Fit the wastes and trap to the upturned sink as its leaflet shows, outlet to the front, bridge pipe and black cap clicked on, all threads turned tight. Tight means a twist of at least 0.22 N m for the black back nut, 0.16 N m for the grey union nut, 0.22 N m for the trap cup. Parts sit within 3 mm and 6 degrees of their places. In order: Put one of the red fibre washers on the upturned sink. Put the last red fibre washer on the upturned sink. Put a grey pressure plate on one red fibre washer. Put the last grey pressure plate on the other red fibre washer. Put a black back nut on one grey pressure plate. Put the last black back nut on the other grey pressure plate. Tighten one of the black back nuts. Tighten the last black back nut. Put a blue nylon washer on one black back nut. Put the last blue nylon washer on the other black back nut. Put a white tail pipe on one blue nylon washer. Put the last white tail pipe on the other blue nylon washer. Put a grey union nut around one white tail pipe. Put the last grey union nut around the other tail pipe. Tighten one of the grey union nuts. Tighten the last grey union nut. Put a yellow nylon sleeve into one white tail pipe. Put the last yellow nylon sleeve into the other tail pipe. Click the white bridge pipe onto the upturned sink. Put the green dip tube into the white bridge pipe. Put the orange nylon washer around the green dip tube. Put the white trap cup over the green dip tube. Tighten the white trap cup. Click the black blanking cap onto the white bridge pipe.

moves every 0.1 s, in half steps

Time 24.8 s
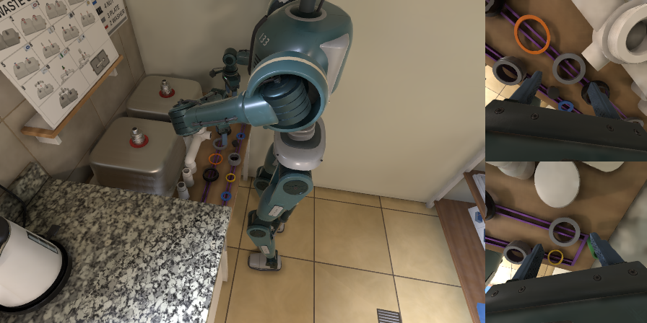C551 R490718532500600499460500592080e566662525 L481721464500600500464500593079e465635398

hold
hold
R500514498 L492510503
R500530496 L488520505
R502544496 L494534503
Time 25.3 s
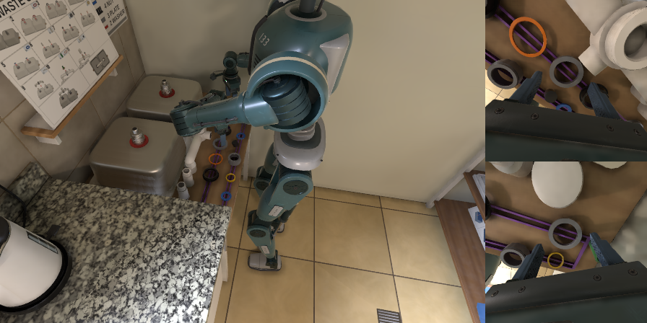C551 R490722532500600499460500592080e566662524 L479724465500600500464500593079e466636398

R502548498 L498544500
R502544498 L500542500
R500534498502500500474 L500532500500500500474
R500520500 L500520500
R500510502500500500500 L500510500
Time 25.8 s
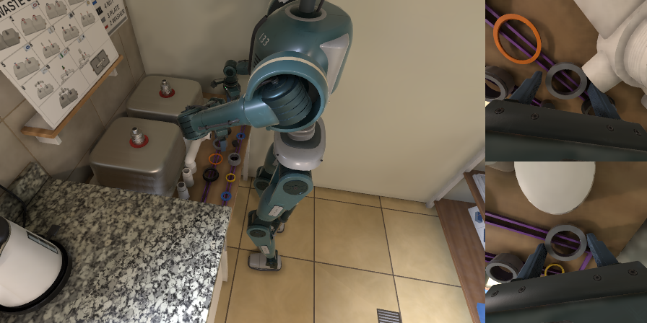C551 R491731532500600500460500592067e565664522 L479732464500600500464500593079e470641399

R500504500
hold
hold
hold
hold
hold
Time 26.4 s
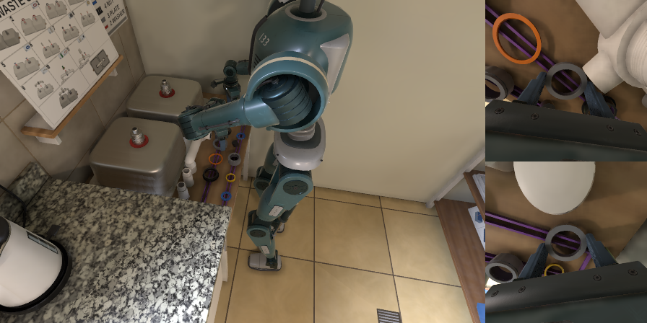C551 R491731532500600500460500592066e564664522 L479732464500600500464500593066e470641400

R500482500502502500500 L500480500
R496458502504504504500 L500456500e480472496
R484430506509512511500 L498428500
R473414509514520517500 L498412498
R453408509512522519500 L492408497
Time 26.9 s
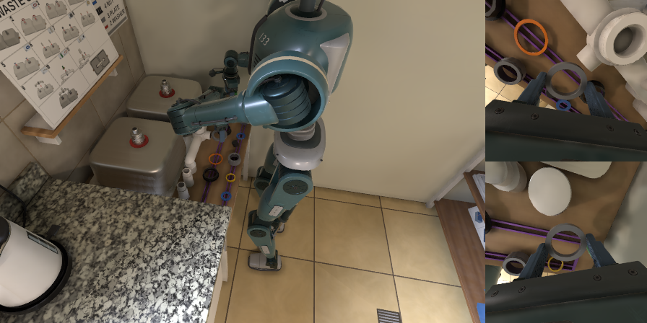C551 R486715533491599508471489595066e567663522 L479716464500600501463499593066e464634397

R437410508506522521500 L477414492e468450483
R420416506498522520500 L452426483
R414426501494522519500 L429438475
R407434495490520517500 L415448470500502500500
R404440489487518513500e404512489 L408454469
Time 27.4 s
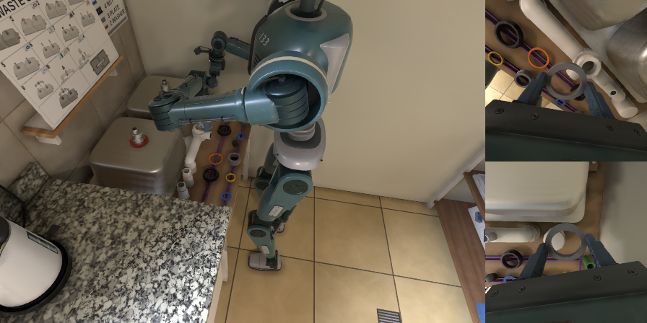C551 R464694533476597507492491599066e551666522 L462698458500600501464500593066e456622388

R402446486485518510500 L408458467
R400452480484518506500 L406458467e485464465
R401458476486516499500 L408460467e487466471
R403462471487514495500 L408460467e491474473
R402466467489514489500 L406462465e494476477
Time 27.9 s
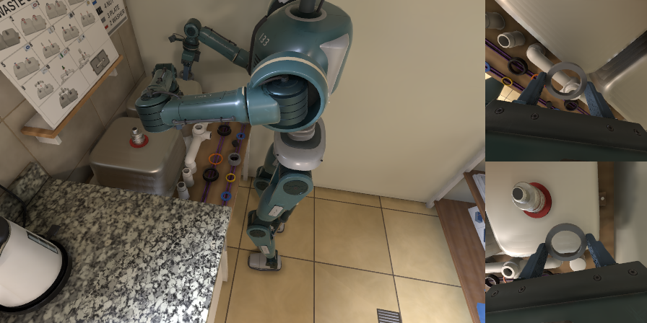C551 R437682527476597498508504600066e521663519 L438686449501600500464500593066e452613379

R406474463492514483500 L406464467
R410484461498514476500 L404470465
R421492458501512474500 L404476465
R444498465504508478500 L406486463
R467502475504504483500 L412496466
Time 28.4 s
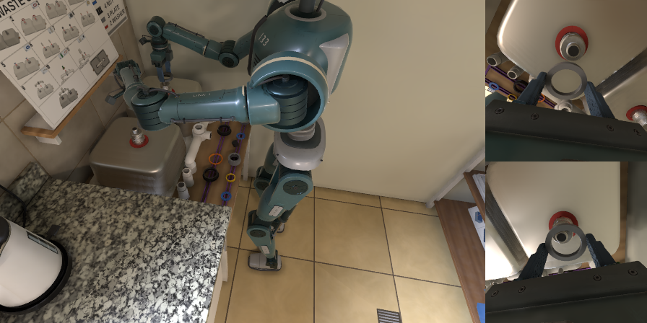C551 R417679517498600499519501598066e492648511 L412680439501600500464500593066e452610377

R485504487503502492500 L431502475
L452504485
L475504492
hold
L500500500
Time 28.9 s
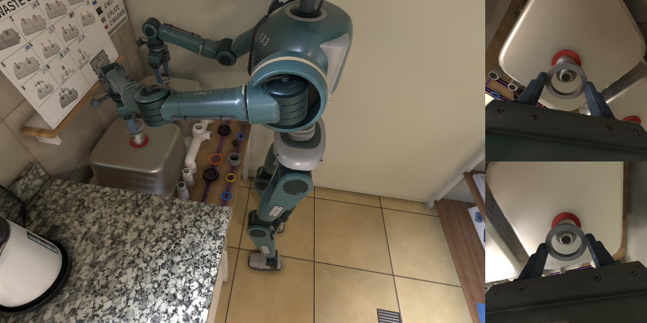C551 R416679516500600500520500598066e489645509 L403680436501600500464500593066e452611381

hold
R500502502 L500502500
R500512502 L500510500
R502522500 L500522500
R500528500 L500530500
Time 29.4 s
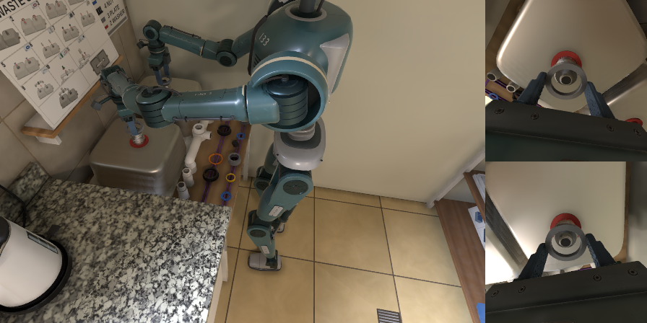C551 R416683516500600500520500598066e489646509 L403683436501600500464500593066e452612382

R500532500 L500534500e503512512
R500538500 L500536500
R502542498 L500540500
R502546498 L500548500
R500548500 L500550500
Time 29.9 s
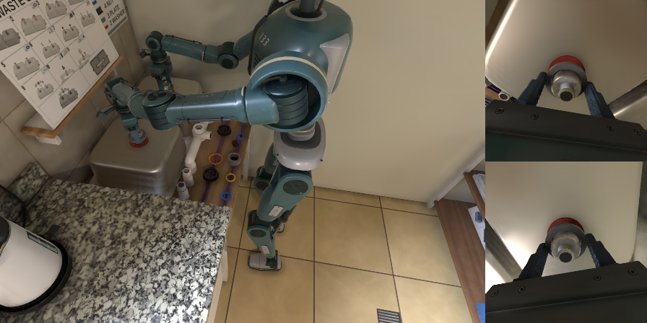C551 R416694516500600500520500598066e491648508 L403695436501600500464500593066e454618385

R500540500 L500540500
R500524500 L500526500
R502510500
L500506500
hold
hold
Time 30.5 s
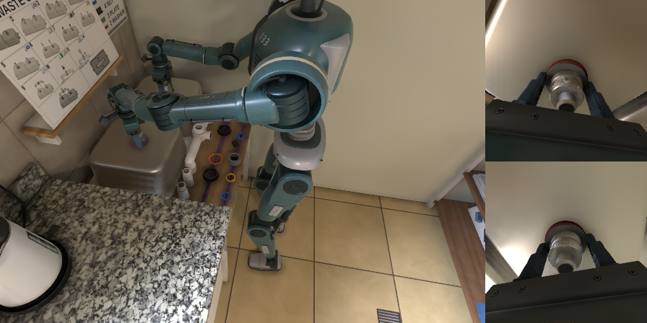C551 R416698516499600501520500598066e491648507 L403699436500600500464500593066e456621388

R500506500498502498515 L500506500500500500515
hold
R500506500500500500500
hold
R500488502 L500488500
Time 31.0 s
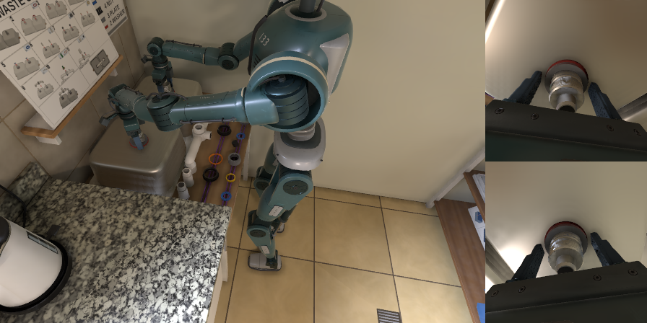C551 R416698516500600500520500598081e491648507 L403699436500600500464500593081e456621388

R500470502 L500470500
R506454499496498502500 L512460501
R520444496492496505500 L536464502500502500500e485472453
R543454492491494509500 L564474502500504500500e486474441
R569476487493494511500 L591484501500504500500e492484437
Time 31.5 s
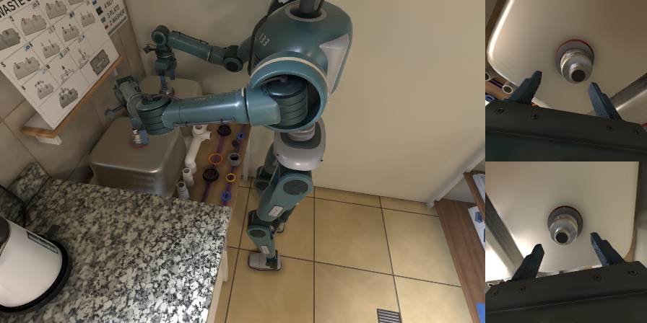C551 R423687515495600495517506598081e496652510 L413691437500600500466500594081e453615378

R587502483495494511500 L606494498500506500500e496490440
R593520481497492508500 L612504493500506498500e499496452
R592532479501492508500 L609514487500506498495e502504460
R590536477503492506500 L607524483500506498500e505508465
R590540473504492504495 L604534478500506498500
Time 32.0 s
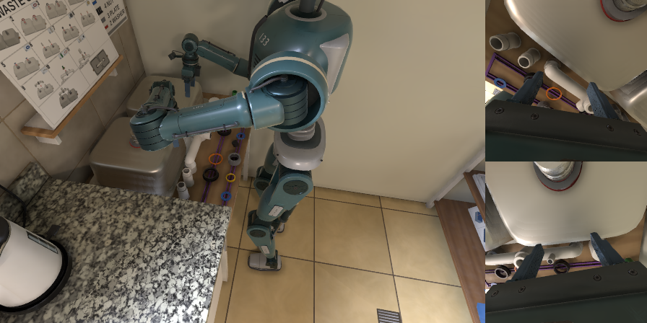C551 R447693509487599494509507599081e522667510 L442695434500600500471500596076e453615365

R588542471506492503500 L598542472500506500500
R585546465508492501500 L591552467500508500500
R583548462508494497500 L585560463500508498500
R578550458505494493500 L574566460500506498500
R576552454505492491500 L567572461500506500500e516536482
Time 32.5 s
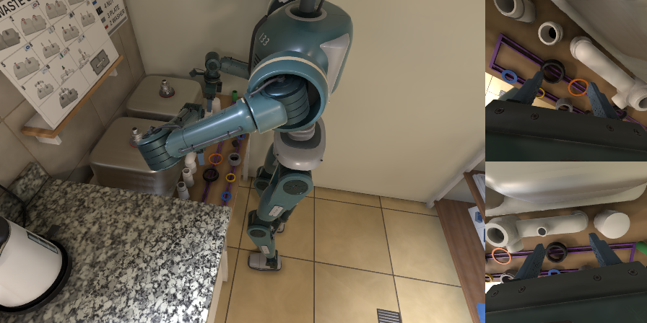C551 R470706499488599500502501600076e546672507 L465710424500600500477500597076e457624357

R569554451503492490500 L553564467500506500500
R561556450501492486500 L540550476500506500500
R550550457501492486500 L523532486
R535538468499494488500
R520524482499498492500 L500502498
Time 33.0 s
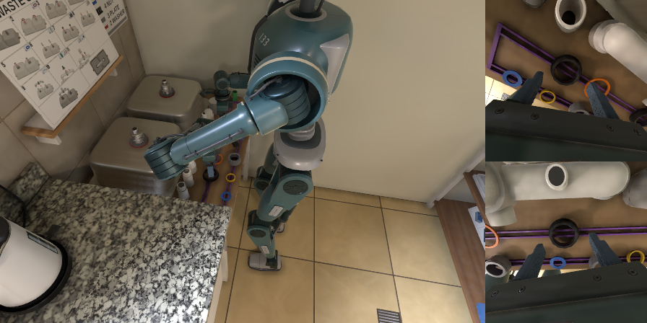C551 R483718488499600500496500600076e557673503 L472720420500600500481500598076e460630355

R507510493500500496500
R502502500
hold
hold
R500512498 L500512500
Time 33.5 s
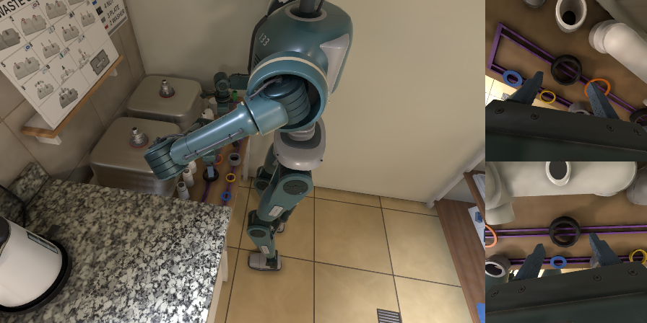C551 R483719488500600500496500600076e557673502 L472720420500600500481500598076e460630355

R500524498 L500524500
R500536498 L500536502
R500540496 L500542502
R500536496 L500538502
R500526500500500500469 L500528502500500500469
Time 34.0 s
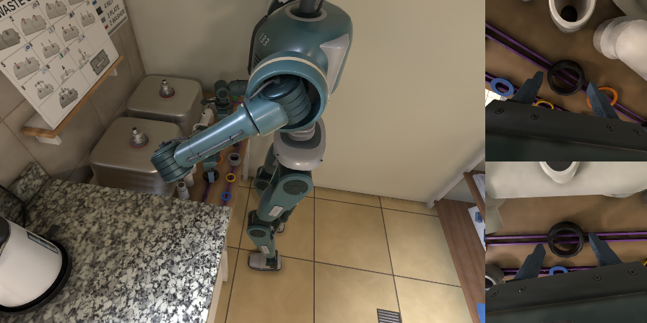C551 R483729487500600500496500600076e557673501 L472730420500600500481500598074e462635357

R500516502 L500516500
R500510500 L500508500
L500504500
hold
hold
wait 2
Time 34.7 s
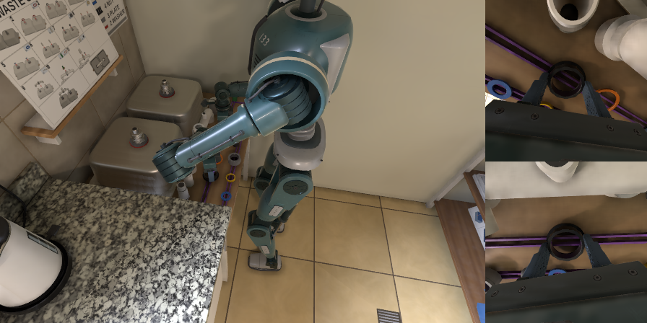C551 R483730487500600500496500600058e557673501 L472731420500600500481500598059e462636358

R500482500498498502500 L500484500e492486499
R498458500498494502500 L498462500e487474493
R490432503499486506500 L486436501500496500500e484462485
R478414504497478510500 L472420503500492500500e482454484
R461410512497474512500 L454416507500490500500e481448486
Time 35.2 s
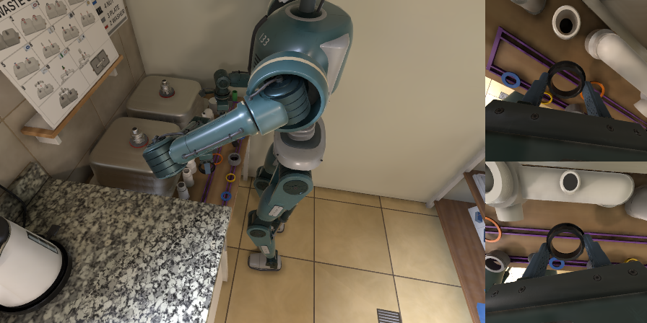C551 R480714488494600498483501599058e557672505 L468716421500600500477500597059e459628355

R446416519497472510500 L441422510500490498500
R433426531499472510500 L431428513500490498500
R423436538501472510500 L425432513500488500500
R420442542503472508500 L421436514500484500500
R420446544503472506500 L419440516498484500500
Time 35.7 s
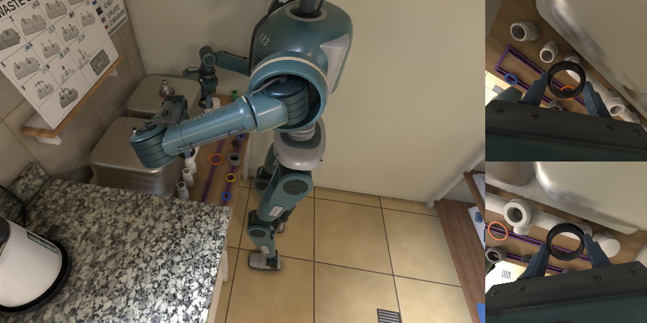C551 R461696497487599496458498591058e539669515 L449697424501600500465500594059e455617354

R418446546505472506500e418474526 L415442516498484500500e488464519
R420448546504472504500e418466528 L417446516500482500500e488466521
R420450544504472500500e416448548 L415448518500480502500
R418452544506472497500e416430561 L413450519500480502500
R416456544506472495500e413430539 L410454521500480500500
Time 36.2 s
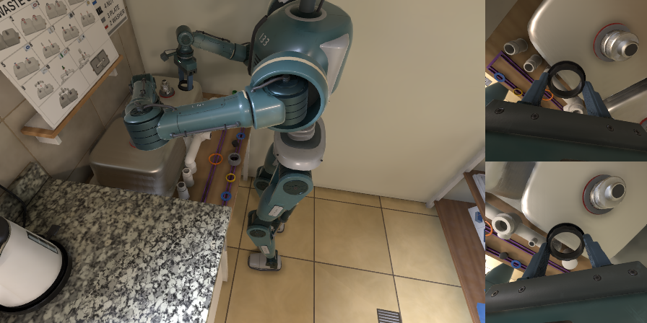C551 R439682509488599498435494576058e516657526 L425682429500600500449500586059e452609360

R414462541505472493500 L410460523500478500500
R412476529505472489500 L412472527500476502500
R416488522503474488500 L417486530500478502500
R431498515503480490500 L434502527500482500500
R452506507501486494500 L458514518500488500500
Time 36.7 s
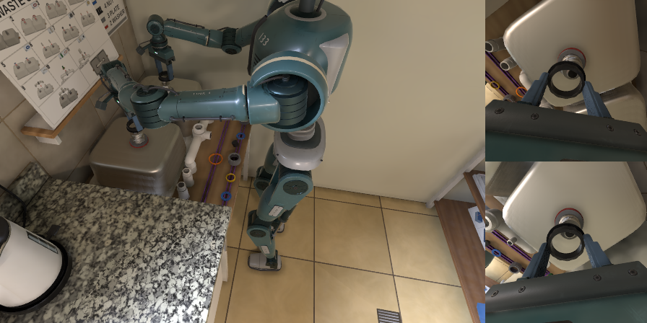C551 R418678516499600499420500559058e493641524 L405678435501600500433501575059e451609377

R476506500502492498500 L481510510500494502500
hold
L500502500
hold
hold
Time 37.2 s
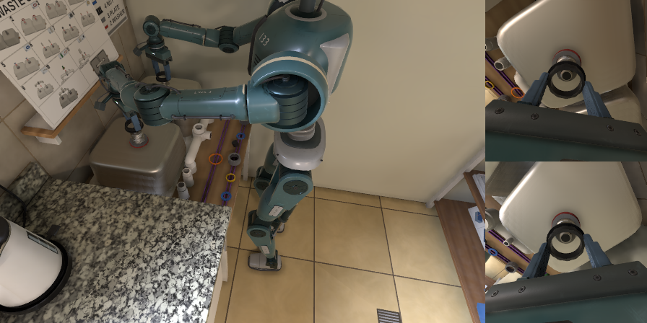C551 R416678516499600500418499558058e490638522 L403679436500600500432500574059e452610381

hold
R502510500 L498510498
R504520500500500498500 L498520498
R502528500 L498526500
R500528498 L500526502
R500528498 L500528502
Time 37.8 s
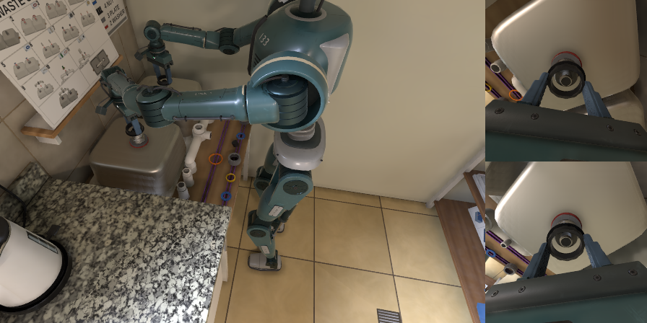C551 R417683516500600500418500558058e491640521 L403684436500600500432500574059e453613382

R500530500 L500530500
R500534500 L500534500
R502538500 L500538500
R500532500 L500532500
R500520500 L500520500
